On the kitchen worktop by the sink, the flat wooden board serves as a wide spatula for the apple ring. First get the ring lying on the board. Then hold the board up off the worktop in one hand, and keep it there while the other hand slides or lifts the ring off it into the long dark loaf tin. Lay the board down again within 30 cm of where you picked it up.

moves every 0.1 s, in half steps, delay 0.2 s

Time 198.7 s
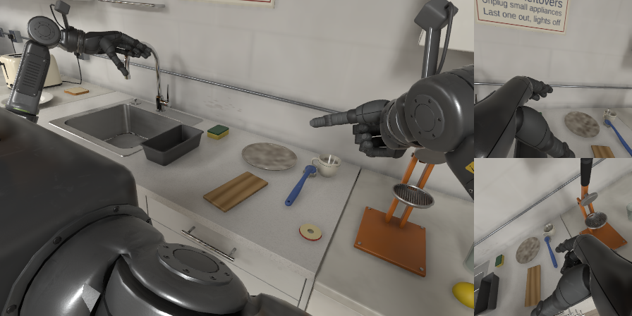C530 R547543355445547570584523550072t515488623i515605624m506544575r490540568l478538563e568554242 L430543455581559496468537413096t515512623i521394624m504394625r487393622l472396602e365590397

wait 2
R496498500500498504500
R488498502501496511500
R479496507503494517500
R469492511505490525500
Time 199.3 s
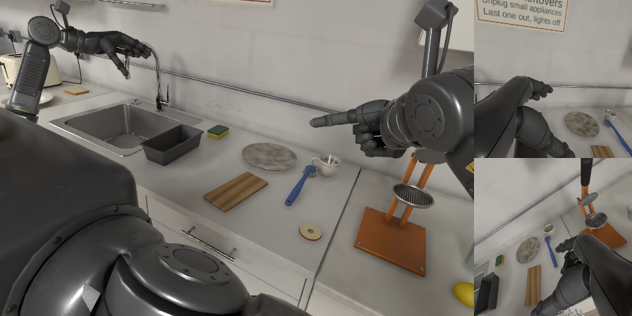C530 R547543355445546569583524550072t515488623i515605624m506544574r490540566l479539560e568554242 L430543455581559496468537413096t515512623i521394624m504394625r487393622l472396602e365590397

R460488511507488533500e502504503
R454484512508486542500e502502503
R450478513508484551500e503506505
R448468514509484560500e505508509
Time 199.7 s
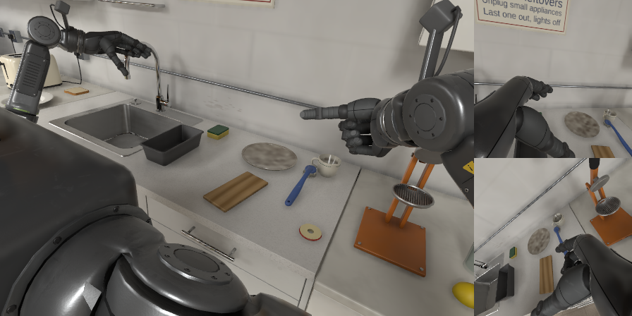C530 R541542357434534567575535556072t515488623i515605624m506544574r490540566l479539560e568556244 L430543455581559496468537413096t515512623i521394624m504394625r487393622l472396602e365590397

R452460513509484568500e503508514
R458450515509486576500e505510513
R469444515506488584500e504512516
R485440518505490589500e505510520
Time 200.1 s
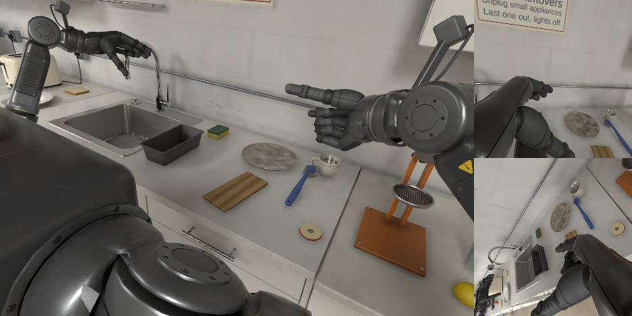C530 R530535360420501560550557565072t515488623i515605624m506544574r490540566l479539560e569557246 L430543455581559496468537413096t515512623i521394624m504394625r487393622l472396602e365590397

R503440521502492596500e505514518
R522444527497496600500e505512518
R541452532492498603500e505512518
R559466538490502607500e505512520
